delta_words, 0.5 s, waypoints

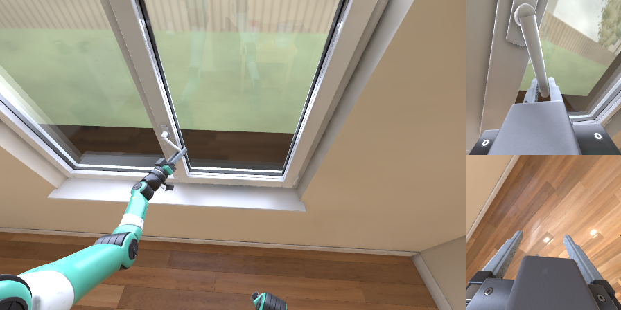R 101 845 15, 0 100 0, 54 0 -84, 80. L -230 594 567, 43 3 90, 81 -45 -37, 18. Base. Camera 1828, 0 74 67, 100 0 0

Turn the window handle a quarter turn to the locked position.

R left 2 L left 52 down 18 away 5 tipaway 1 ccw 1 tipleft 26 close 18 B500500500
